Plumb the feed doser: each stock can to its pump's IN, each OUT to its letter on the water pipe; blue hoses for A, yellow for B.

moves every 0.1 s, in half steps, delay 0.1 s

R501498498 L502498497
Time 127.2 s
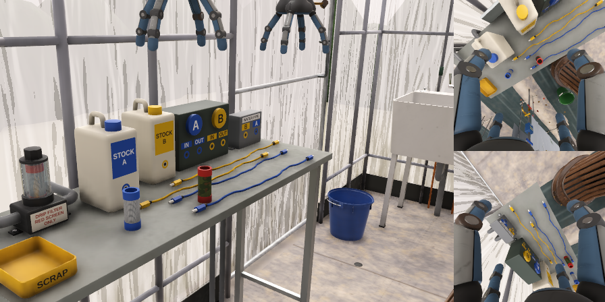C517 R557521630500600500458500409196t500390679i609500679m500609679r391500679e652462671 L471513513500600500542500591195t500610679i610500679m500390679r390500679e514441417

L504500498
L507504501504498498500
L515510507507494495500
L521514512510490490500e496514502
L529520518514488488500e498516496
L537524524518484484500e499524489
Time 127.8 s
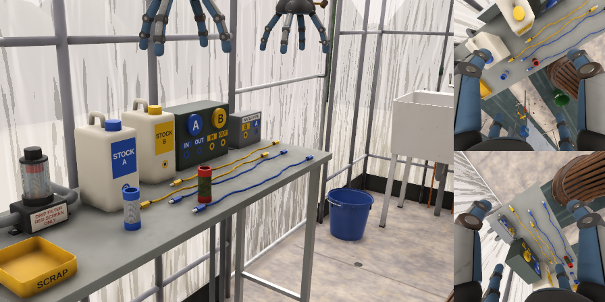C517 R556521630500600500458500409196t500390679i609500679m500609679r391500679e652462671 L474515515504600504538495592195t500610679i610500679m500390679r390500679e514443416

L547524531522478479500e498532486
L553522536525474474500e499538482
L559522538529470469500e501544476
L562514544530464465500e503548474
L566506549531460458500e505552471
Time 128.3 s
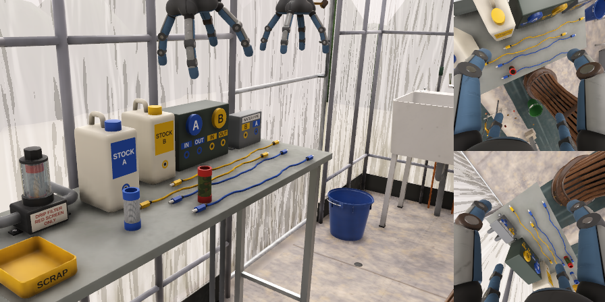C517 R556521630500600500458500409196t500390679i609500679m500609679r391500679e652462671 L487521526521594527513470594195t500610679i610500679m500390679r390500679e515450410

L565498551533456452500e509556466
L560486553532452446500e510562467
L553474552530448439500e514564463
L544462547529446434500e517570462
L532454543527446430500e521572460
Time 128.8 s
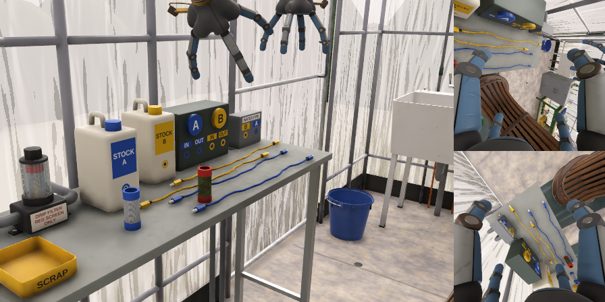C517 R556521630500600500458500409196t500390679i609500679m500609679r391500679e652463671 L504519541538567563456453576195t500610679i610500679m500390679r390500679e518463400

L517452536526444424500e523574464
L502446530526444419500e526576467
L488448519524446414500e530576465
L475454509522448410500e533578468
L463462499520450406500
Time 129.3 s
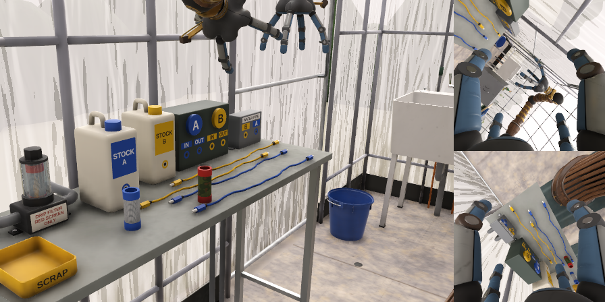C517 R556521630500600500458500409196t500390679i609500679m500609679r391500679e652462671 L506504552529523593405494531195t500610679i610500679m500390679r390500679e525479389

L456474491520452406500
L452488483517456407500
L453502476517460407500
L455516470516462411500
L462528468515466413500
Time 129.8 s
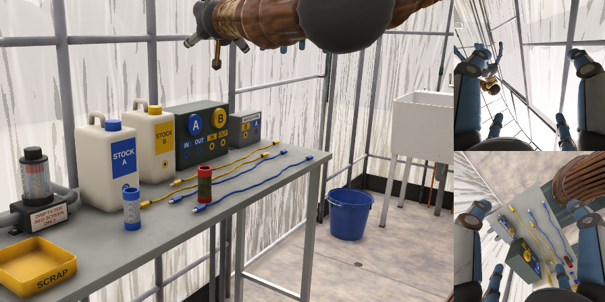C517 R556521630500600500458500409196t500390679i609500679m500609679r391500679e652462671 L493498549493496600430572498195t500610679i610500679m500390679r390500679e535497381

L469538468514470417500
L478544470513472421500
L488548470511474425500
L497550472509478431500
L504550475508482438500
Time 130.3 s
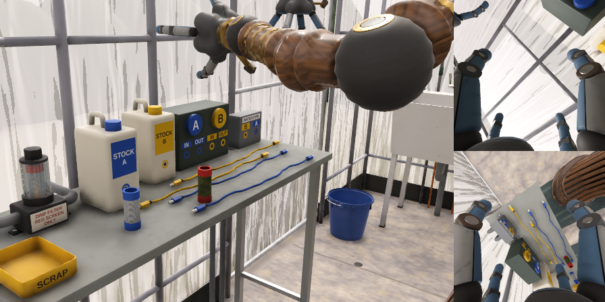C517 R556521630500600500458500409196t500390679i609500679m500609679r391500679e652462671 L483509541463502593503600499195t500610679i610500679m500390679r390500679e546512377

L510548480508484445500
L514542483507486452500
L514536485504488460500e513516500
L516530490503492467500e506506499
L515524491503494474500e504506501
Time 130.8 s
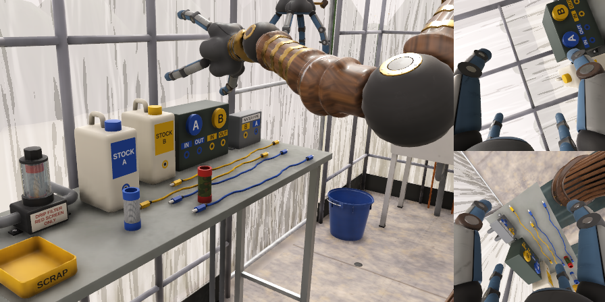C517 R556521630500600500458500409196t500390679i609500679m500609679r391500679e652462671 L485523535454517587551585511195t500610679i610500679m500390679r390500679e554522376

L512516494502496481500e503506502
L508508496499498489500e498502503
Le495500503
L504500498500500500500
L501498498
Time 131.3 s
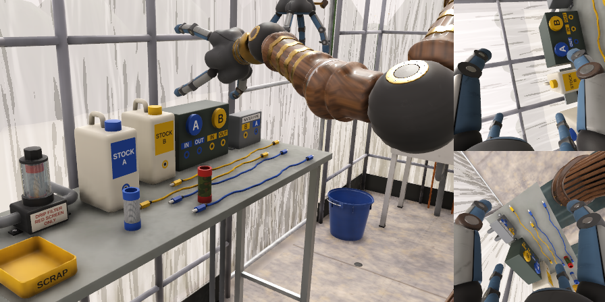C517 R556521630500600500458500409196t500390679i609500679m500609679r391500679e652462671 L488527534454523586563576514195t500610679i610500679m500390679r390500679e556524376

L501498498
hold
hold
L504498498
hold
L504496498
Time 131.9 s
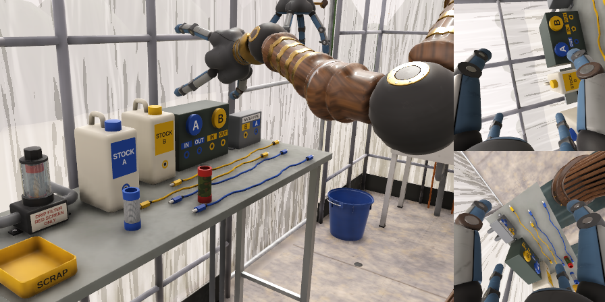C517 R556521630500600500458500409196t500390679i609500679m500609679r391500679e652462671 L488527534454522586563576514195t500610679i610500679m500390679r390500679e556524376

hold
hold
hold
R491502470500508500500t500504500i496500500m500496500r504500500 L498500483494502495500t500495500i495500500m500505500r505500500
R478506444500516500500t500510500i490500500m500490500r510500500 L494502465485502490500t500490500i490500500m500510500r510500500
R474508436500518500500t500511500i489500500m500489500r511500500 L491502460482504491500t500489500i488500500m500512500r512500500e462392468
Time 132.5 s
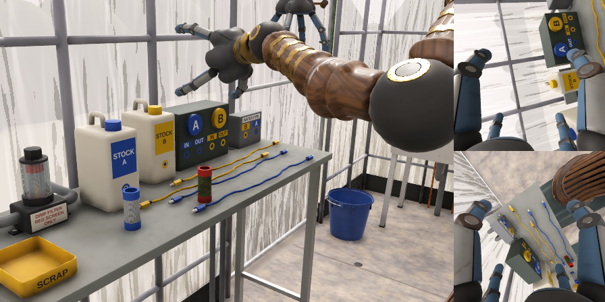C517 R556521628500600500456500410196t500392679i608500679m500608679r392500679e650463671 L488527533455525586564576512195t500608679i608500679m500392679r392500679e555521375

R474506442500518500500t500509500i489500500m500489500r511500500 L493502464486504492500t500491500i489500500m500511500r511500500e465392473
R478504447500516500500t500506500i489500500m500489500r511500500 L493502467486504492500t500494500i489500500m500511500r511500500e470394477
R480506448500516500500t500505500i489500500m500489500r511500500 L495502468485504493500t500495500i489500500m500511500r511500500e474400485
R481506447499516502500t500506500i489500500m500489500r511500500 L496500469485502493500t500494500i489500500m500511500r511500500e475396490
R479506446499516502500t500507500i489500500m500489500r511500500 L496500469483502492500t500493500i489500500m500511500r511500500e474386495
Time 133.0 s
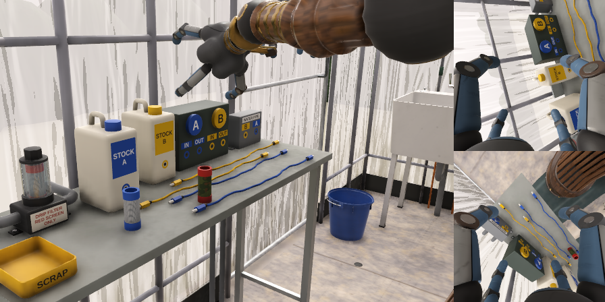C517 R548523612501600500441501419164t500406679i589500679m500589679r411500679e636462667 L485529523460540582570571499163t500593679i589500679m500411679r411500679e548494367

R478506447500514500500t500508500i489500500m500489500r511500500 L495502468483504492500t500492500i489500500m500511500r511500500e473380505
R478506447500514500500t500508500i489500500m500489500r511500500 L493502469483504492500t500492500i489500500m500511500r511500500e475376509
R478506447499516502500t500509500i489500500m500489500r511500500 L495502468483504492500t500491500i488500500m500512500r512500500e479376517
R480506448499516502500t500509500i489500500m500489500r511500500 L495500468485504493500t500491500i488500500m500512500r512500500e481368528
R481506447499516502500t500509500i488500500m500488500r512500500 L495502468485504493500t500491500i488500500m500512500r512500500e483364535
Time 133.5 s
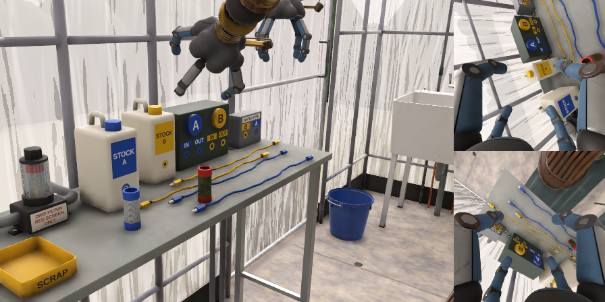C517 R542526597500600500430501429134t500419679i572500679m500572679r428500679e623463662 L483530514466555576575565487133t500581679i572500679m500428679r428500679e544463366

R481506447500516500500t500509500i488500500m500488500r512500500 L496500469483504492500t500491500i488500500m500512500r512500500e484374546
R480506448500516500500t500510500i488500500m500488500r512500500 L493500469483504492500t500490500i488500500m500512500r512500500e489396543
R478504447499516502500t500511500i487500500m500487500r513500500 L493502469484504495500t500488500i488500500m500512500r512500500e495432529
R478504447499516502500t500512500i487500500m500487500r513500500 L495502471484504495500t500488500i487500500m500513500r513500500e497474513
R480506448499516502500t500512500i489500500m500489500r511500500 L496502469483504492500t500488500i489500500m500507500r511500500e499500502
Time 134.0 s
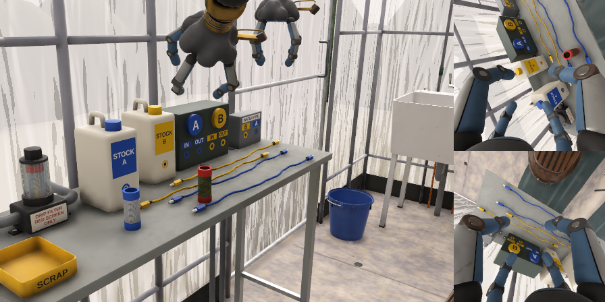C517 R535527583500600500420500441100t500435679i554500679m500554679r446500679e610463655 L481531505472567569579557476098t500565679i553500679m500447679r447500679e543434374

R481506447499516502500t500513499 L496502469483504492500t500487500i494500500m500506500r506500500e498508499
R481506447500516500500t500513499 L496502469484504495500t500487500i497500500m500504500r503500500
R480506448500516500500t500504499i493500498m500493498r507500498e451498462 L495502471484504495500t500496499i493500498m500508498r507500498
R478506450499516502500t500512496i479500492m500479492r521500492e454498461 L497500472484504495500t500488495i479500492m500522492r521500492
R478506450499516502500t500503501i501500500m500501500r499500500e459506465 L497500472482504494500t500497499i498500499m500502499r502500499
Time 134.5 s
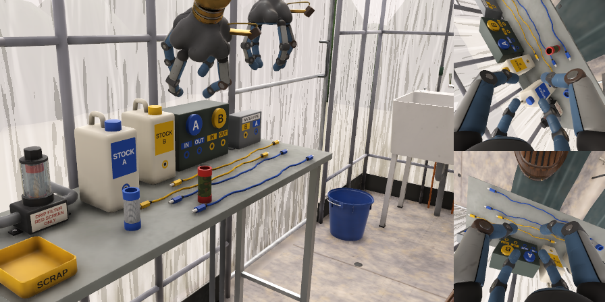C517 R529529568501600500411501454069t500453678i542500679m500542679r458500679e597463646 L479533495479578558581548465069t500546679i542500679m500458679r458500679e544434373

R480506448499516502500t500505499i496500498m500496498r504500498e458506459 L495502471482504494500t500491498i493500497m500507497r507500497
R480506448499516502500t500498502i511500504m500511504r489500504 L495502471484504495500t500502503i512500504m500488504r488500504
R480506448500516500500i507500502m500507502r493500502 L496504469484504495500t500503502m500491503
R478502447500516503500 L493498469484504495500i509500503r491500503e485502509
R481506447500514503500 L495502471484504495500e483518505
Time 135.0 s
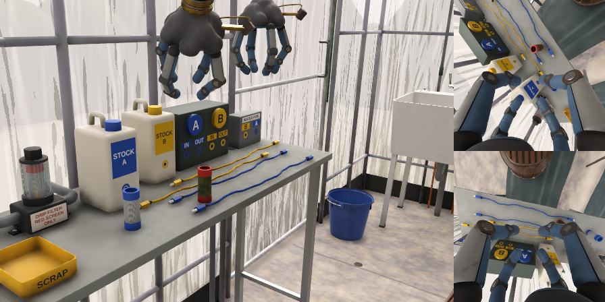C517 R522531553501600500405501469063t500457678i540500678m500540678r460500678e586463636 L477534486486587546582537455061t500541679i539500678m500460678r461500678e544432374

R480506448499514502500 L495504471482504496500e484510510
R480508448500516500500 L495504471482504496500
R480506448500518500500 L494500472482504496500
R480506448499516502500 L495500471482504496500e485508513
R480504448499516502500 L497502472482504496500e483520509
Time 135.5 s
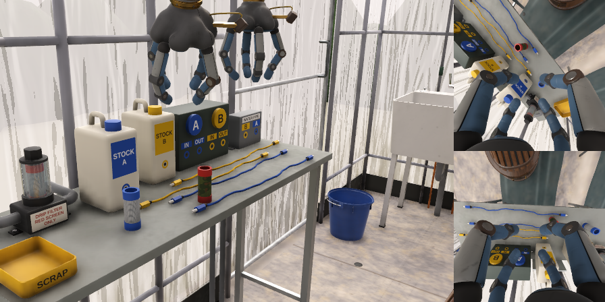C517 R515534538501600501401501483066t500457679i543500679m500543679r457500679e576464623 L475535477491594533581526447066t500543679i542500679m500458679r458500679e541432376

R478504444499516502500 L495504468482504496500e483514512
R470508428499522502500 L492504461478504496500e479498524
R463510415500526503500 L490506454474506495500e477486533
R464510416500526503500 L489504456474506495500e476500527
R471508427499522502500 L492502461478506496500e479518517
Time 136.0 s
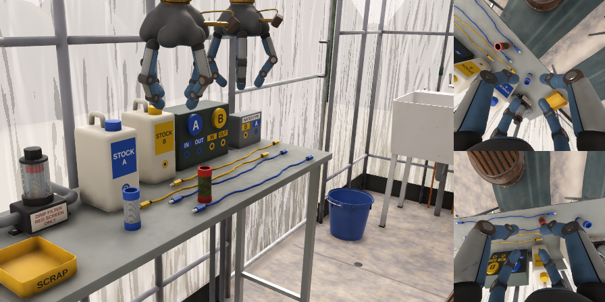C517 R507536520500600500400500503066t500457679i543500679m500543679r457500679e566466606 L473537466497599515579512440066t500543679i542500679m500458679r458500679e538432380

R478506444499516502500 L498502470482504496500e482516514
R485502460499512502500 L499500479486504499500
R495500481499508502500
L503498500
hold
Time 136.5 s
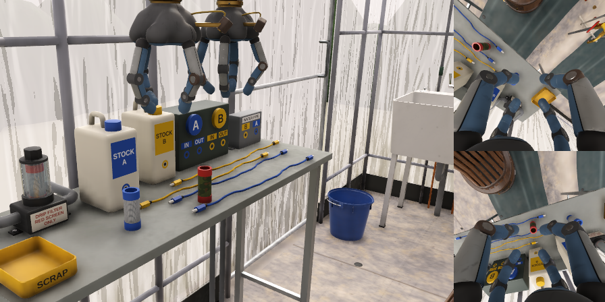C517 R501538506501600500402501517066t500457679i543500679m500543679r457500679e561467592 L471538458500600501577501436066t500543679i542500679m500458679r458500679e535433382

R504498501
hold
hold
R504496501
R506496502
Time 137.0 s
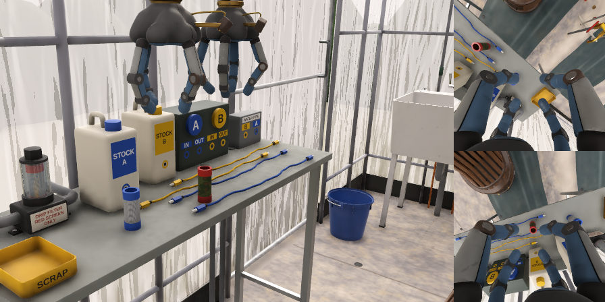C517 R501538506500600500402500518066t500457679i543500679m500543679r457500679e561467592 L471538458500600501577500436066t500543679i542500679m500458679r458500679e535433382

hold
R504498501
hold
hold
B501503497
B502512487
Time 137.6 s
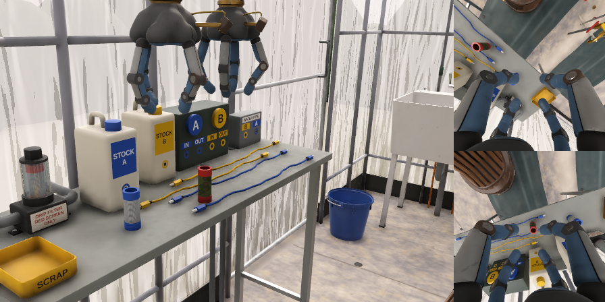C517 R501538506500600500402500517066t500457679i543500679m500543679r457500679e561467592 L471538458500600501577500436066t500543679i542500679m500458679r458500679e535433382

B505523474
L500500497498500499500 B508533463
B510540457
B510542455
L503498502 B509539458
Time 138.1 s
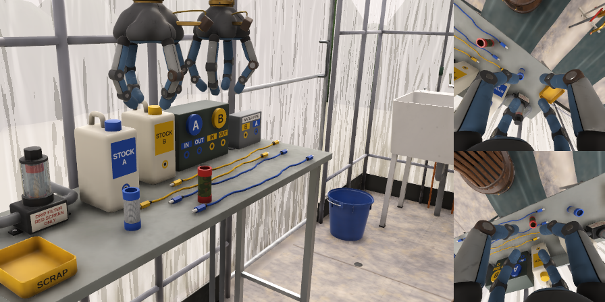C517 R494538512500600500404500528066t500457679i543500679m500543679r457500679e563467591 L459538467500600500570500428066t500543679i542500679m500458679r458500679e515433386

B508532465
B505521475
B502509488
hold
hold
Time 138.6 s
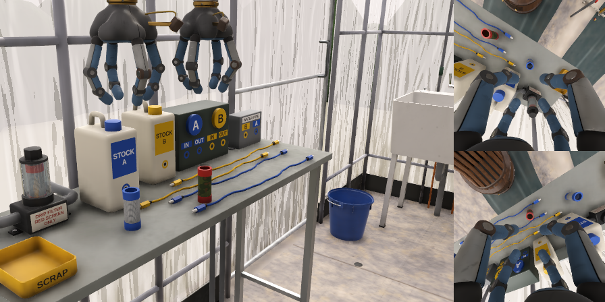C517 R487538519500600500408500538066t500457679i543500679m500543679r457500679e565467591 L447539479501600500561499421066t500543679i542500679m500458679r458500679e494432392

L502498497
hold
hold
hold
hold
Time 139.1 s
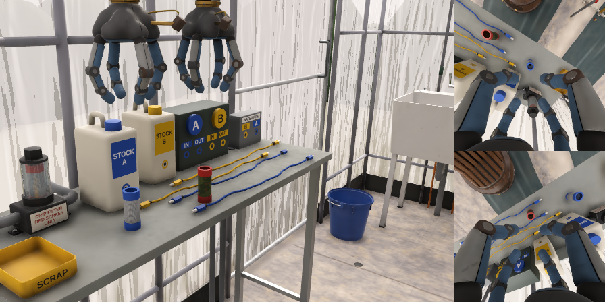C517 R487538519500600500408500538066t500457679i543500679m500543679r457500679e564467590 L448538479500600500561500421066t500543679i542500679m500458679r458500679e494433391

hold
hold
hold
R503504500 L503504500
R503516500e496520492 L501516498e493524505
